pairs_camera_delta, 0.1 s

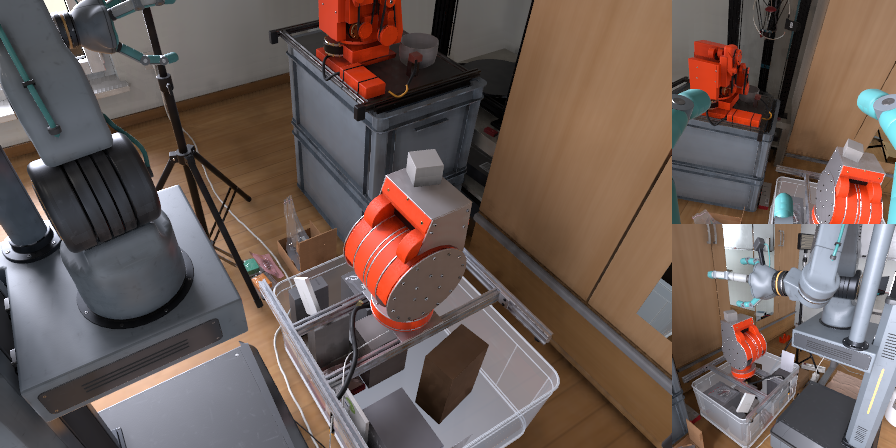R -318 -378 913, 84 -32 44, 49 79 -38, 126, tips 0 -71 147, 61 35 147, -61 35 147. Camera 1386, 0 -72 -69

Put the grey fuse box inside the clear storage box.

position x=+36 y=+13 z=+2 rotation rx=+4.0 ry=-0.4 rz=+5.8 grip=-12 thumb thumb_x=+0 thumb_y=+6 thumb_z=-1 index index_x=-6 index_y=-3 index_z=-1 middle middle_x=+5 middle_y=-2 middle_z=-1
